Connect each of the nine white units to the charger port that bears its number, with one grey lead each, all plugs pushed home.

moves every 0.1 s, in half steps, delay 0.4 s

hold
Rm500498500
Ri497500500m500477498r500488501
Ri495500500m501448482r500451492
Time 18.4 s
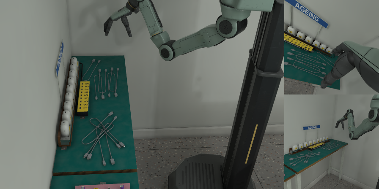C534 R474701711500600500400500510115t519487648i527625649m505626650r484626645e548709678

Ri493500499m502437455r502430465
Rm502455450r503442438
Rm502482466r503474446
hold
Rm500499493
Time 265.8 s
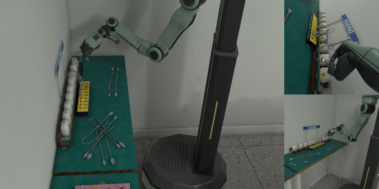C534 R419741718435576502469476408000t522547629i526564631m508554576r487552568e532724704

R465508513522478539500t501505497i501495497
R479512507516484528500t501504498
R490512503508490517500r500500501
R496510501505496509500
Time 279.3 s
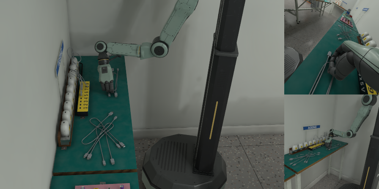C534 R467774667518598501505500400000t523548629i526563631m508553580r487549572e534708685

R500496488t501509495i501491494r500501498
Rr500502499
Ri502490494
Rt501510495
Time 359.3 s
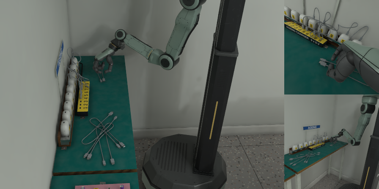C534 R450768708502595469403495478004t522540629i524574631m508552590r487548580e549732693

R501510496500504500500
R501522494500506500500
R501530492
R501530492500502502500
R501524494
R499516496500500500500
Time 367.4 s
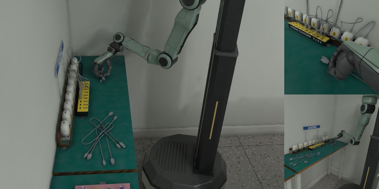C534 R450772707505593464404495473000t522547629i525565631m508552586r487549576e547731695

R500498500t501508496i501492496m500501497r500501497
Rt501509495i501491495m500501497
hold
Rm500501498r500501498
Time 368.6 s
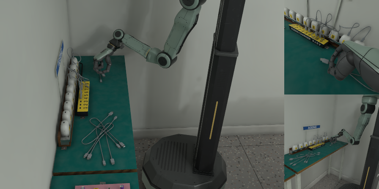C534 R449767708499595469406489468000t522547629i526564631m508554576r487551568e547731694

R478464469524474543500
R477466467524472541500
R475468467524472543500
R476472469524474543500
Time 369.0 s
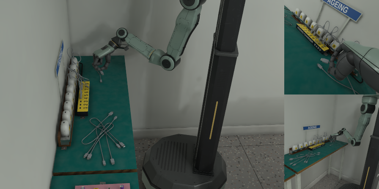C534 R444757703473595485421469447000t522547629i526564631m508554576r487551568e553733690

R476474469524474543500
R476474469524474543500
R474478469524474543500
R474480471526474543500
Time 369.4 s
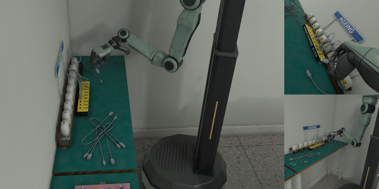C534 R438750696448585493443460428000t522547629i526564631m508554576r487551568e555734687

R474482471526474545500
R472486474524474545500
R471492478524472543500
R473496481524476539500
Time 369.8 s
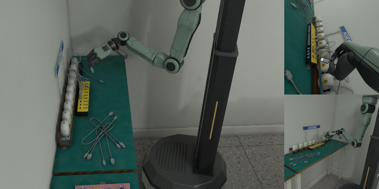C534 R430743689422562495477464410000t522547629i526564631m508554576r487551568e555734686

R482500488518484528500
R491502495510490517500
R496502499505494507500
R498502500503496504500
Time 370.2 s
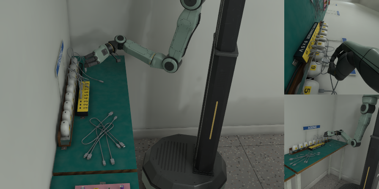C534 R424740684408538488503476403000t522547629i526564631m508554576r487551568e551733688

R498500500
hold
hold
hold
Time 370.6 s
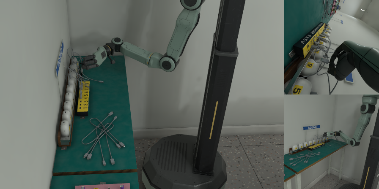C534 R422740682405528484512484402000t522547629i526564631m508554576r487551568e549732688

hold
R499508496502494500500
R501518490504486499500
R502528484506482499500
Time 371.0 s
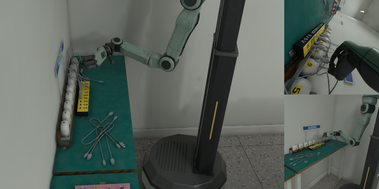C534 R422740682405528484512485402000t522547629i526564631m508554576r487551568e549732689

R501536478506480499500
R499540478502486500500
R500542482
R501534490502498500500
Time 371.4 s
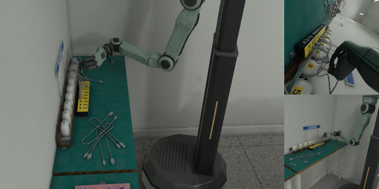C534 R422743681407528478519487403000t522547629i526564631m508554576r487551568e546731690

R501524496
R502516500
R500514500
R500514500
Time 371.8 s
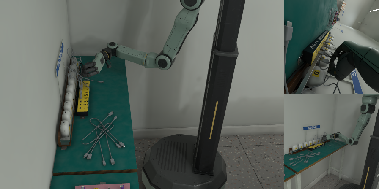C534 R422753676409528471527489404000t522547629i526564631m508554576r487551568e544731690

R500514500
R500514500
R500514500500500498500
R500512500
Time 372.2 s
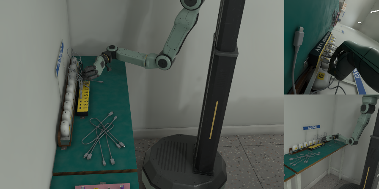C534 R422756676409529470528489404000t522547629i526564631m508554576r487551568e544731690

hold
hold
R497514496t502511494i501489493
R497520494t504517490i503484489
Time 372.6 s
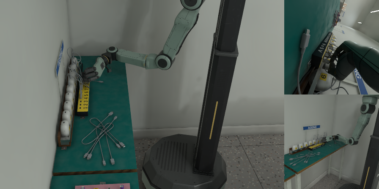C534 R422758676409529470528489405000t521547629i526565631m508554576r487551568e543731690

R499522496t504518489i504482488
R499524496
R497524496
R497526496
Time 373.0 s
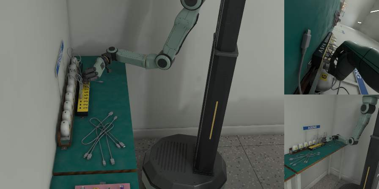C534 R422758675409529470528489405000t521548628i525565631m508554576r487551568e543730690

hold
R497528496
hold
hold
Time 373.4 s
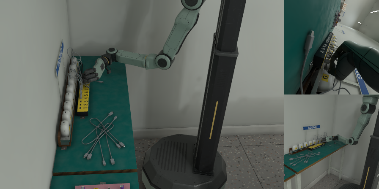C534 R422759675409528470528489405000t520548628i525565631m508554576r487551568e542730690

R497518496
R497510496t504517490i504482488
R497506496t504512493i503487491m500499502r500499502
R497502496t502505497i501495496m500500507r500497507
R497500496t502496500i500504499m500498508r500497509
R498498498t502491500i499509499m499499510r500499507
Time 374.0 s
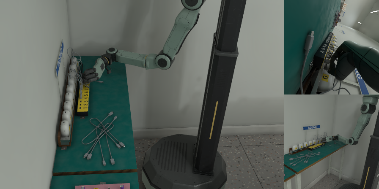C534 R422759675409529470528489405000t521548628i525565632m508554576r487551568e543731690

R500498498t502490501i499511500r500500506
Rt500494500i499509500m500500503
Rt500499500i499505500m500500501
Rm500500501
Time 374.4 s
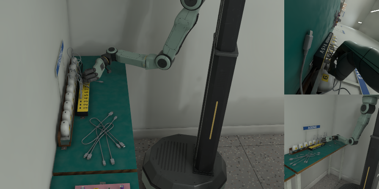C534 R422759675409529470528489405000t522544628i525568630m508552585r487548576e543731690

hold
Ri500499500
R502498502i500498501
R511494505i500498501
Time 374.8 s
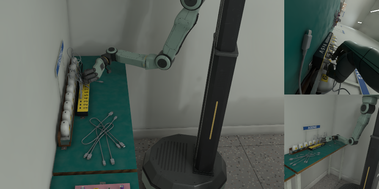C534 R422759675409529470527489405006t523539628i523577630m508552589r487548580e543731690

R523488509i500497500
R535482517501502494500
R540480525502502484500
R534482530504504467500i500499500
R526488529506508453500
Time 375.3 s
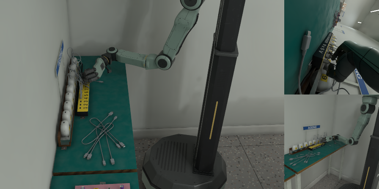C534 R424758676409529470527489405005t523539628i523576631m508552589r487548580e545731690

R518494526505510445500
R511500525505508445500
R507502523507508445500
R505506522507508445500
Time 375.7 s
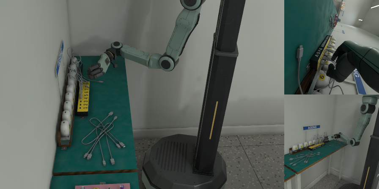C534 R432754681415546474522486403004t523539628i524574631m508552589r487548580e548732690

R503508520507508445500
R501510520507508445500
R500514518507508445500
R500516516507510445500
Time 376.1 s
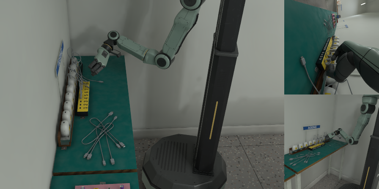C534 R436756687440578482509484402004t523539628i524574631m508552589r487548580e538729694

R500518516507510445500
R500520514507508447500
R500522512506506453500
R499522508504506459500
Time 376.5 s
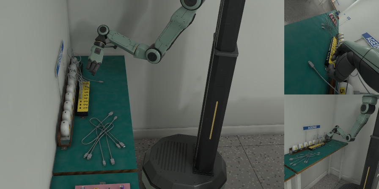C534 R438760692478597489496487401004t523539628i524574631m508552589r487548580e523721698

R501522506503506465500
R503518504503504475500
R502512502504502483500
R502508500503502492500
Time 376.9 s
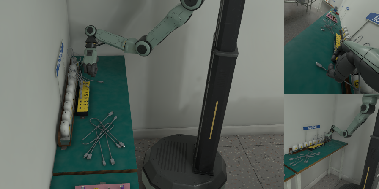C534 R439765695516598493487495401004t523539628i524574631m508552590r487548580e508710701

R502504500501502496500
R500502500
R498500500500500500500
hold
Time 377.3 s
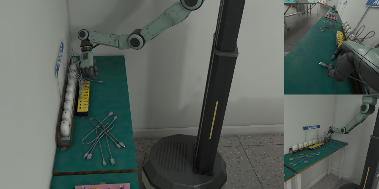C534 R441768696534594494484500401004t523539628i524574631m508552589r487548580e502704703

hold
hold
R506510499507506505500
R510520501511510509500
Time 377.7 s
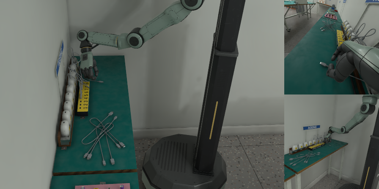C534 R441769696535593494483501401004t523539628i524574631m508552589r487548580e501703703

R510528499507508505500
R508530499
R506526501
R504518499
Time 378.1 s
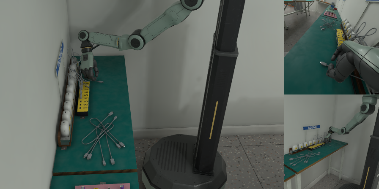C534 R442771696532595497479504402004t523539628i524574631m508552589r487548580e506708701

R502508500
hold
R502502500502500500500
R500502500i500499500
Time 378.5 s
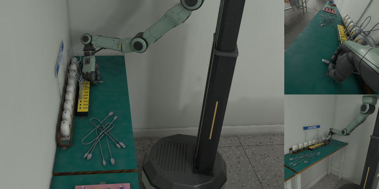C534 R443776696532595497478505403004t523539628i524573630m508552589r487548580e507710701

Rt500504500i501495500
hold
Ri500496500
Rt499503500i500496500
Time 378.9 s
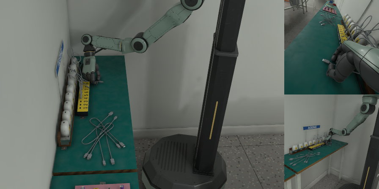C534 R443776696531595498478505403004t523539628i524573630m508552589r487548580e508710701

Ri500496500
Rt500503500i501496500
Rt500504500i500496500
hold
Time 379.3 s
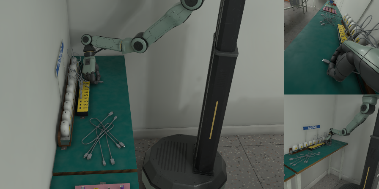C534 R443776696531595498478505403000t522543628i525568630m508552589r487548580e508710701

Rt500499500i500501500
Rt501502498i501497498m500500499r500500499
Rt501505497i501494497m500500496r500500496
Rt501508496i501492496
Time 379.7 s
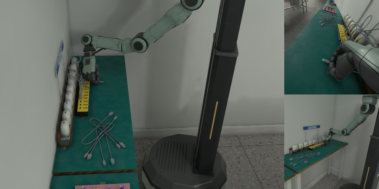C534 R443776696531595498478505403000t522546629i525564631m508552589r487548580e508710701

R500496500m500500496r500500496
R498490500t501507497m500500496r500500497
R494482501t501504498i501496498m500500496r500500497
R492478501m500500496r500500497
R492478499m500500496r500501497
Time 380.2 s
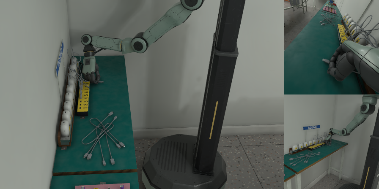C534 R443776696531595498478505403000t522546628i525564630m508552586r487548576e508710701

R494480499m500500496r500501497
R494484501m500501497
R496490501r500501498
hold
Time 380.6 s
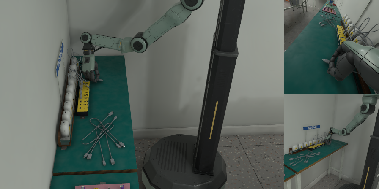C534 R442773696531595498478506403000t522546628i525564631m508552581r487548572e507709701

hold
hold
R500480500499498506500
R498456498500498514500
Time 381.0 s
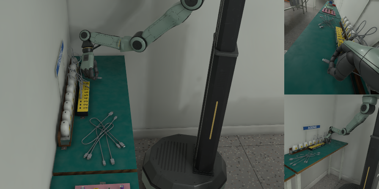C534 R441770696531595498478506403000t522546628i525564631m508553577r487550569e506708701

R491440495501496524500r500501499
R487430494500494532500t500505498m500501499
R483424492499494536500i501494497
R474422487500492544500t501507497i501493496
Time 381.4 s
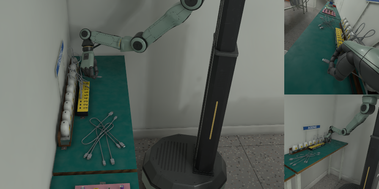C534 R440765696526597498478504402000t522546628i525564631m508553577r487550569e508711700

R466420485501490552500
R459426483499490555500t501508496i502492495
R457436482500490557500
R457448482500490559500t501509496i502491495
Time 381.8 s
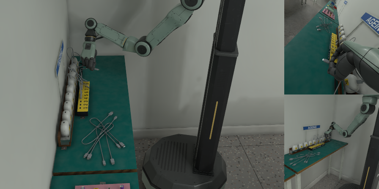C534 R433746693492600500484498401000t522546629i525564631m508554576r487551568e514716698

R457460484500490559500
R455470484500490559500
R455480484500490559500
R458498486500490559500
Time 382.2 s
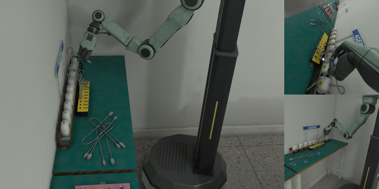C534 R424733690455589498492494400000t522546629i527564631m508554576r487551568e520719697

R462514487500490557500
R468534488501492552500
R477552491500492546500
R487552496501494534500
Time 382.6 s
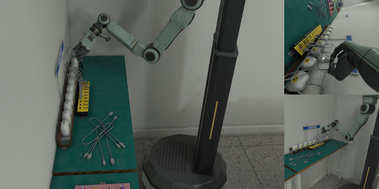C534 R412728686422562493503494400000t522547629i528564631m508554576r487551568e528724694

R496540501501498520500
R500526500499500508500t501508496r500501499
R500516500499500504500t502505498i499494496m500500499
Rt501503498i498495497
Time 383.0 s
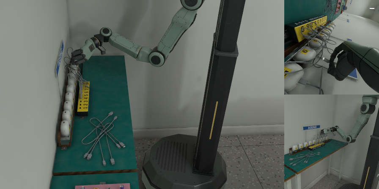C534 R406735684406532488511497401000t522547629i528564631m508554576r487551568e534727692

R500504498t501504498m500499500r500500501
hold
Rm500500501r500499501
hold
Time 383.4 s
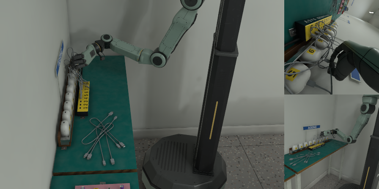C534 R406739684405528488512497401000t522546629i526563631m508554575r487552567e536728692

hold
R500490500
R500480500
R500476500
R500474500
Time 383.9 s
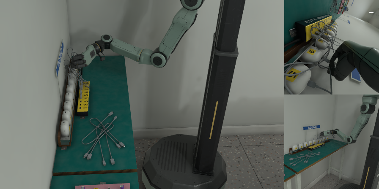C534 R406739684405528488511497401000t522546629i525563631m508554576r487551568e536728692

R500478500
R500482500
R500488500
R500492500
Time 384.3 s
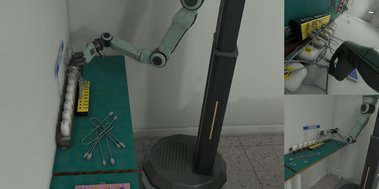C534 R406734684405528488511496401000t522546629i525563631m508554576r487551568e535728692

R498496500500500502500
R498498500
hold
hold
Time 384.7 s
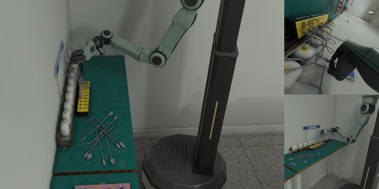C534 R406731684405528488511497401000t522546629i525563631m508554576r487551568e535728692

hold
R502504500501504506500
R504510499504508512500
R506514499504512516500
R506516499502514518500
R506524499502512516500
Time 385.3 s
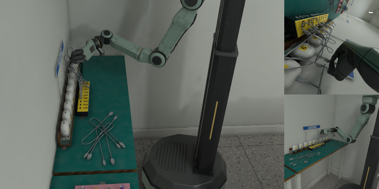C534 R406732684404526489510497401000t522546629i525563631m508554576r487551568e536728692

R506530501504510512500
R504528501501506508500
R502520500
R498512500
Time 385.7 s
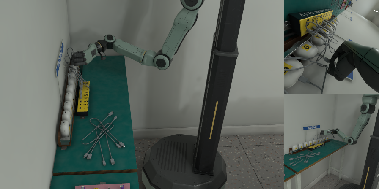C534 R407734684401515498502500400000t522546629i525563631m508554576r487551568e543731688

R494506499
R490502497
R488500498
R490500499
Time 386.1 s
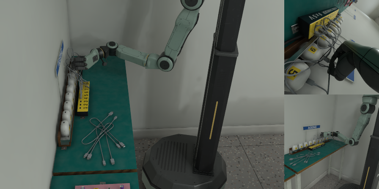C534 R407740684401511501499501400000t522546629i525563631m508554576r487551568e545732687

hold
R498502500
R500504500
R500508500
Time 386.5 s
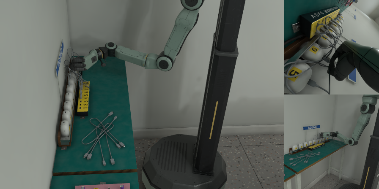C534 R405740684401511501499501400000t522546629i525563631m508554576r487551568e543731688

R500512500
R500516500t501505498
R502516500t501506497i501495497
Rt502507496i502493496r500500499
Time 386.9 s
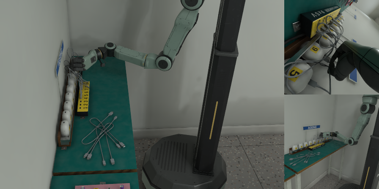C534 R405741684401510501499501400000t522546629i525563631m508554576r487551568e543731688

R502512502t502508496
Ri501491495m500500499
R500512502t502509495i501490494
hold
